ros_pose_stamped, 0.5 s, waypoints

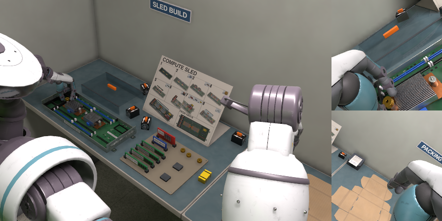R 429 -545 531, 0 0 -100, 100 0 0, 119, tips 21 -14 152, 30 130 154, 6 130 155. L 599 609 59, 0 0 -100, -100 0 0, 0, tips 6 -44 153, 38 -74 155, 9 -55 87. Base. Camera -206 -756 1133, 60 52 -60, 67 -75 2
right_pose: {position: {x: 0.4294, y: -0.5449, z: 0.5313}, orientation: {x: 0.707, y: 0.707, z: -0.002, w: 0.000}}
right_gripper: {position: 0.1190}
right_thumb: {thumb_x: 0.0213, thumb_y: -0.0136, thumb_z: 0.1519}
right_index: {index_x: 0.0299, index_y: 0.1296, index_z: 0.1536}
right_middle: {middle_x: 0.0058, middle_y: 0.1303, middle_z: 0.1545}
left_pose: {position: {x: 0.5987, y: 0.6087, z: 0.0586}, orientation: {x: 0.708, y: -0.706, z: -0.002, w: 0.001}}
left_gripper: {position: 0.0000}
left_thumb: {thumb_x: 0.0057, thumb_y: -0.0440, thumb_z: 0.1531}
left_index: {index_x: 0.0383, index_y: -0.0741, index_z: 0.1548}
left_middle: {middle_x: 0.0087, middle_y: -0.0547, middle_z: 0.0872}
base: {forward: 0.0000, left: 0.0000, turn_left: 0.000}

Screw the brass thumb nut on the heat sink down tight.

right_pose: {position: {x: 0.4295, y: -0.5462, z: 0.5312}, orientation: {x: 0.707, y: 0.707, z: 0.000, w: 0.000}}
right_thumb: {thumb_x: 0.0212, thumb_y: -0.0135, thumb_z: 0.1519}
right_index: {index_x: 0.0300, index_y: 0.1295, index_z: 0.1536}
left_pose: {position: {x: 0.5993, y: 0.6087, z: 0.0592}, orientation: {x: 0.712, y: -0.703, z: 0.001, w: 0.000}}
left_thumb: {thumb_x: 0.0227, thumb_y: -0.0473, thumb_z: 0.1509}
left_index: {index_x: 0.0247, index_y: -0.0694, index_z: 0.1525}
left_middle: {middle_x: 0.0087, middle_y: -0.0547, middle_z: 0.0873}
base: {forward: 0.0006, left: 0.0004, turn_left: 0.000}
